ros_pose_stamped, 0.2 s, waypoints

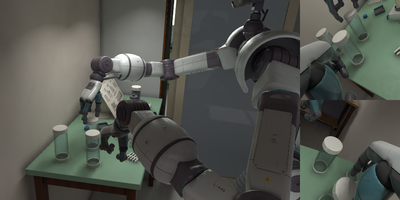R 745 17 171, 0 0 -100, 27 96 0, 43, tips 21 15 153, 22 102 155, 9 54 92. L 562 251 134, 0 0 -100, -85 53 0, 18, tips 24 -31 133, 25 -86 136, 9 -54 93. Base. Camera 315 1028 663, 15 -93 -34, -98 -18 6
right_pose: {position: {x: 0.7448, y: 0.0170, z: 0.1706}, orientation: {x: -0.137, y: -0.991, z: 0.002, w: 0.001}}
right_gripper: {position: 0.0430}
right_thumb: {thumb_x: 0.0211, thumb_y: 0.0145, thumb_z: 0.1532}
right_index: {index_x: 0.0215, index_y: 0.1020, index_z: 0.1548}
right_middle: {middle_x: 0.0090, middle_y: 0.0539, middle_z: 0.0923}
left_pose: {position: {x: 0.5616, y: 0.2507, z: 0.1339}, orientation: {x: 0.484, y: -0.875, z: 0.000, w: 0.000}}
left_gripper: {position: 0.0181}
left_thumb: {thumb_x: 0.0239, thumb_y: -0.0313, thumb_z: 0.1333}
left_index: {index_x: 0.0255, index_y: -0.0856, index_z: 0.1355}
left_middle: {middle_x: 0.0089, middle_y: -0.0540, middle_z: 0.0929}
base: {forward: 0.0000, left: 0.0000, turn_left: 0.000}

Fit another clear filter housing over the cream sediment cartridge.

right_pose: {position: {x: 0.7441, y: 0.0170, z: 0.1609}, orientation: {x: -0.135, y: -0.991, z: 0.001, w: 0.000}}
right_gripper: {position: 0.0309}
right_thumb: {thumb_x: 0.0211, thumb_y: 0.0206, thumb_z: 0.1532}
right_index: {index_x: 0.0215, index_y: 0.0955, index_z: 0.1549}
right_middle: {middle_x: 0.0090, middle_y: 0.0539, middle_z: 0.0924}
left_pose: {position: {x: 0.5616, y: 0.2505, z: 0.1340}, orientation: {x: 0.484, y: -0.875, z: 0.000, w: 0.000}}
left_gripper: {position: 0.0183}
left_thumb: {thumb_x: 0.0244, thumb_y: -0.0312, thumb_z: 0.1333}
left_index: {index_x: 0.0252, index_y: -0.0851, index_z: 0.1348}
left_middle: {middle_x: 0.0089, middle_y: -0.0540, middle_z: 0.0930}
base: {forward: 0.0000, left: -0.0001, turn_left: 0.000}
